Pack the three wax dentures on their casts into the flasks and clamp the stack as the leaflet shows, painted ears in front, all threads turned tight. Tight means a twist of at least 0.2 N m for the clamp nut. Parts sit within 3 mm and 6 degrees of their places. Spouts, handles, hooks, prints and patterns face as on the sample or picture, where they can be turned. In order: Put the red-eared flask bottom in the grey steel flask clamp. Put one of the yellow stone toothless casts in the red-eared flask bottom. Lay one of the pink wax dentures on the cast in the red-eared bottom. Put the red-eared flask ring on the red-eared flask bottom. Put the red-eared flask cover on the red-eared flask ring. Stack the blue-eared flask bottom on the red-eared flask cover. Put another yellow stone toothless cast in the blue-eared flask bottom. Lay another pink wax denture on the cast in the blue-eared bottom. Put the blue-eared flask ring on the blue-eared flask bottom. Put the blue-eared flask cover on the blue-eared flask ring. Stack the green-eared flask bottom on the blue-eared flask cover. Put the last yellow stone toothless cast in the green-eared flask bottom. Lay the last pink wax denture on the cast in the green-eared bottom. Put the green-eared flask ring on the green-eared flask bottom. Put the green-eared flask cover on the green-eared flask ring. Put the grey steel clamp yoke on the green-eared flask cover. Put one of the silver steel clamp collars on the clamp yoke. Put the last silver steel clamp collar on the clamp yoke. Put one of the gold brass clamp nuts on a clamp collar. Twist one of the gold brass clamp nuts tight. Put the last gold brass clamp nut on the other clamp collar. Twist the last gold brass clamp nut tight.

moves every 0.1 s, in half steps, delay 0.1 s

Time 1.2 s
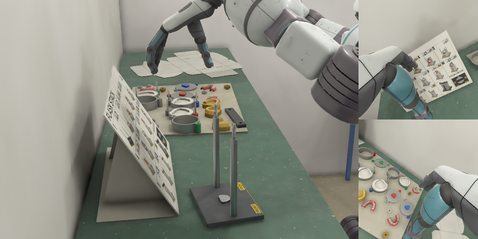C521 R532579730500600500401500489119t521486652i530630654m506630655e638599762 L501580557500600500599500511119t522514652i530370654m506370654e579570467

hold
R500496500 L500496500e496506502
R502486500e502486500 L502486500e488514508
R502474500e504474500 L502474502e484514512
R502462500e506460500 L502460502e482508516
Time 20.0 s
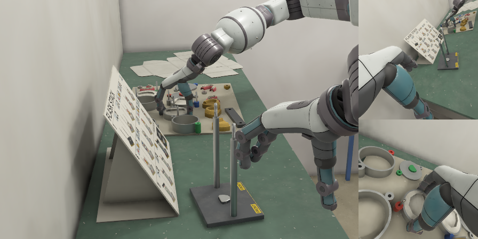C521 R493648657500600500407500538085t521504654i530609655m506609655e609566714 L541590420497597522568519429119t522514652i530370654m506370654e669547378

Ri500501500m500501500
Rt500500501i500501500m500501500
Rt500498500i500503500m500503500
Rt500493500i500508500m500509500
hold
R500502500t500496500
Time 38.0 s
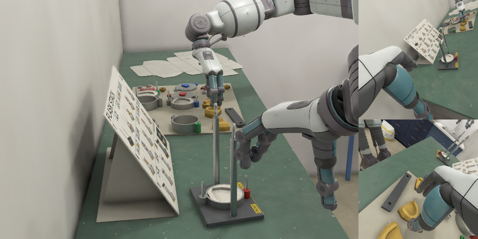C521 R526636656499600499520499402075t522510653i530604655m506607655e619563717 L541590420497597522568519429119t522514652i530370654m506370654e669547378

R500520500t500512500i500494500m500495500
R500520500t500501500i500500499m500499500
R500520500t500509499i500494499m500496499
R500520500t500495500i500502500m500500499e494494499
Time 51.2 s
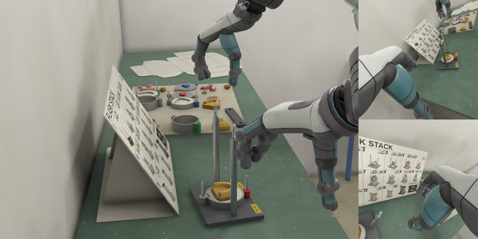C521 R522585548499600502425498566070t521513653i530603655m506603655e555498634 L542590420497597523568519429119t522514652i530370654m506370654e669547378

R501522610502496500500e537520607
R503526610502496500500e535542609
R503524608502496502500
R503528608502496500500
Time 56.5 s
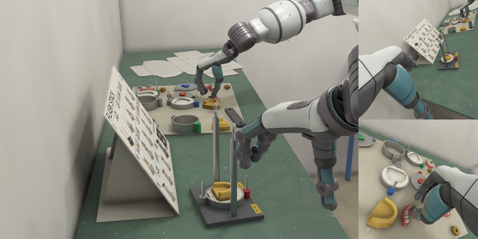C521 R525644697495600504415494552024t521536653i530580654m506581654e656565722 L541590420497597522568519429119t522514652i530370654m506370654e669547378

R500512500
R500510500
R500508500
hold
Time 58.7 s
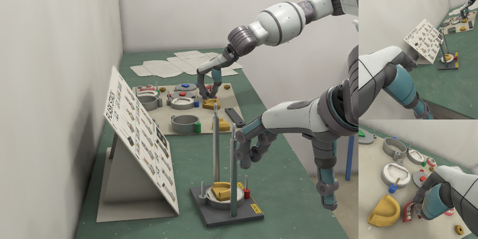C521 R525647697495600504415494552003t522547653i530571654m505569654e655565722 L541590420497597523568519429119t522514652i530370654m506370654e669547378

R500474500m501497498
R500460500
R500458500
R500466500
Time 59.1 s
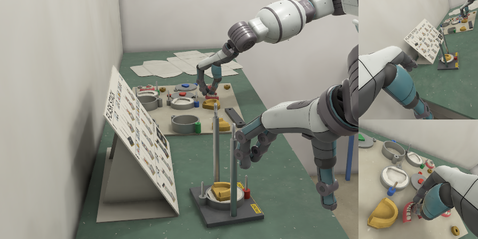C521 R525642697495600504415494552003t522546653i530571655m506569654e656565722 L541590420497597523568519429119t522514652i530370654m506370654e669547378

R500480502
hold
R500498500
hold
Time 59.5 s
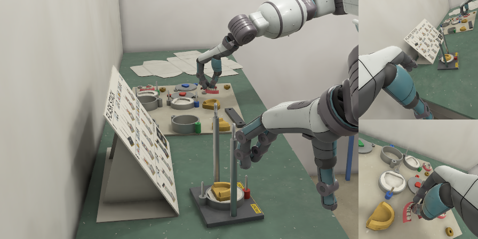C521 R525637697495600503415494552003t522546653i530571655m506569654e657565722 L541590420497597523568519429119t522514652i530370654m506370654e669547378

hold
R500488500
R499472494500498500500
R501454472500494500500
R501442446500490500500
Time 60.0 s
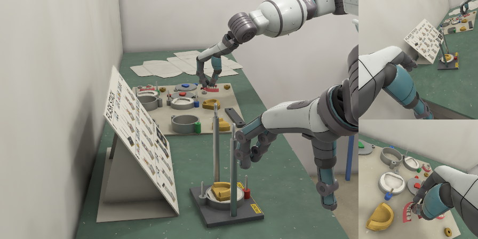C521 R525635696495600504414494551003t522546653i530571655m506569654e658565722 L541590420497597522568519429119t522514652i530370654m506370654e669547378

R500444422502482500500
R501452405500472500500
R503462403500466498500e482498500
R503470411500462498500e482500500
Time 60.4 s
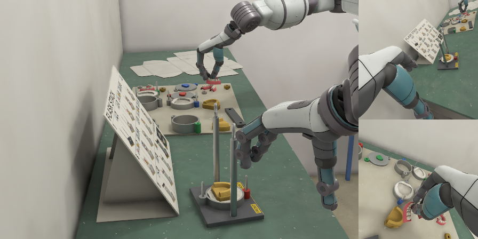C521 R525623681494600504408493539003t522546653i530571655m506569654e655564722 L541590420497597522568519429119t522514652i530370654m506370654e669547378

R500474422498462500500
R501480428498460500500
R501480432498460500500
R502480434498460500500
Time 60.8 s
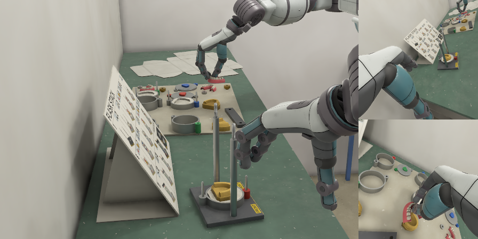C521 R526618664494600502401494513003t522546653i530571655m506569654e652563723 L541590420497597522568519429119t522514652i530370654m506370654e669547378

R500480436498462500500
R500482436498462500500
R500482436498460498500
R500482436498460498500
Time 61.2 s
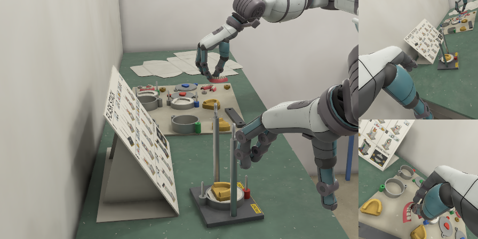C521 R526613650493600500401494484003t522546653i530571655m506569654e647561722 L541590420497597522568519429119t522514652i530370654m506370654e669547378

R500480436498462500500
R502482436500462500500
R500480436500460500500
R500480436498460500500
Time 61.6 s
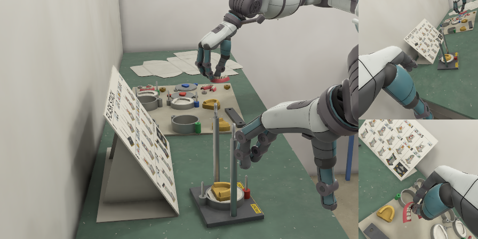C521 R526609636494600499410494457003t522546653i530571655m506569654e640558722 L541590420497597522568519429119t522514652i530370654m506370654e669547378

R500480436498462498500e449478491
R500480436498462498500e447470489 Le500496502
R500480434498462500500
R499478432498460500500
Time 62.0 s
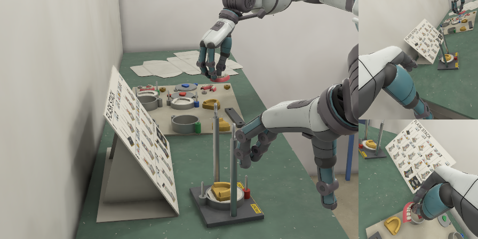C521 R526605622495600497425494434003t522546653i530571655m506569654e629553720 L541590420497597522568519429119t522514652i530370654m506370654e669547378

R499476432500460500500
R502482436500460498500
R500482436500460498500
R500482436498462500500
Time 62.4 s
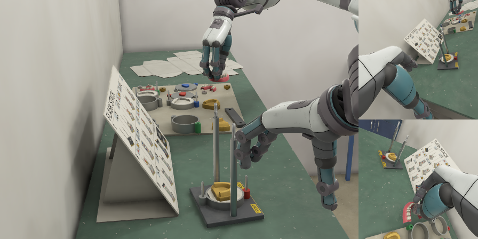C521 R526601608496600496448494415003t522546653i530571655m506569654e616547716 L541590420497597522568519429119t522514652i530370654m506370654e669547378

R500482434498462500500
R502480436500462500500e430476465
R500480434500462500500e430476463
R500480434500462498500e430480461
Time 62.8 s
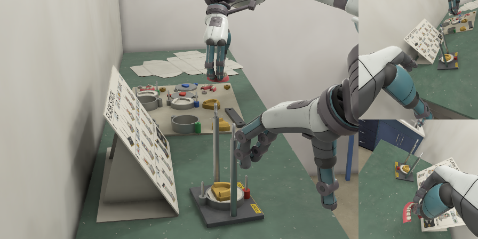C521 R526597594497600495474494404003t522546653i530571655m506569654e602543710 L541590420497597522568518429119t522514652i530370654m506370654e669547378

R500484434500462498500e427484455
R500480436498462500500e429480449
R500482436498462500500
R500480436500460500500
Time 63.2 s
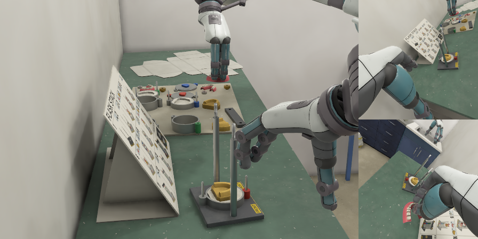C521 R526593579499600494502494400003t522546653i530571655m506569654e587538700 L541590420497597522568518429119t522514652i530370654m506370654e669547378

R502482434500460500500
R500480434500462500500e431492436
R500482434500462498500e433490432
R500482434500462498500e434486426
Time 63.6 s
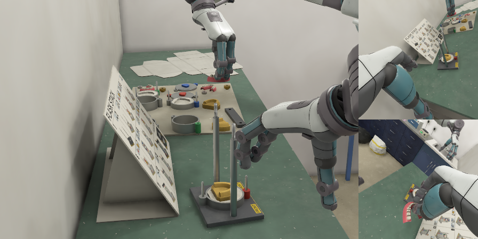C521 R526588566500600494531494405003t522546653i530571655m506569654e572537688 L541590420497597522568518429119t522514652i530370654m506370654e669546378

R501484432500462500500
R501486432500462500500
R499488432500462500500e439498416
R499488430500462500500e445492411
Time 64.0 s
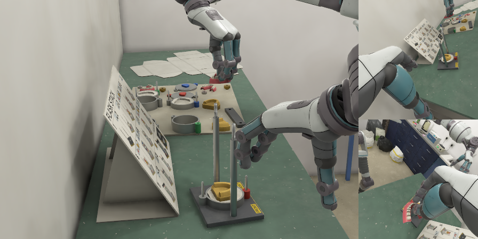C521 R527585551503600494556494418003t522546653i530571655m506569654e558535672 L541590420497597522568518429119t522514652i530370654m506370654e669546378

R500488422500462500500e444494399
R501488411500462500500e445496389
R502494399502464502500e448498379
R501498391500468502500e453498372
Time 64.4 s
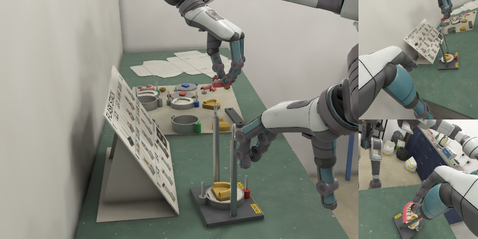C521 R526582535504600495577493437003t522546653i530571655m506569654e546534651 L541590420497597522568518429119t522514652i530370654m506370654e669547378

R501512389500476500500e462506377
R502534397500486500500e472516396
R501562424500494502500e481526428
R501590454e486542459
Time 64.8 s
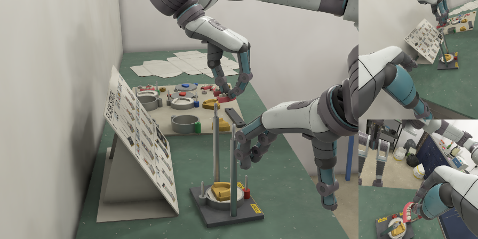C521 R527585512505600496588494452003t522546653i530571655m506569654e538535625 L541590420497597522568519429119t522514652i530370654m506370654e669546378

R500606480e488556481
R498610496e492560497
R500612502e494558501
R500612500498500500500e496556498
